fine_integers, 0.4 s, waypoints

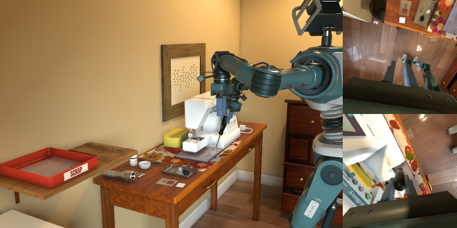R 519 -147 948, 30 -3 -95, -92 25 -30, 25. L 358 328 1095, 1 0 -100, 1 -100 0, 24. Base. Camera -138 1598 1382, 48 -85 -21, -87 -49 -2
51919,-14668,94807,-17730,22988,-3088,2529,35845,32763,109534,31371,99,92,2427,0,0,0

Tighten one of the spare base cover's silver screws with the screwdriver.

52144,-14609,94901,-26676,13687,-4270,26,35833,32749,109498,31369,100,92,2478,5,3,0
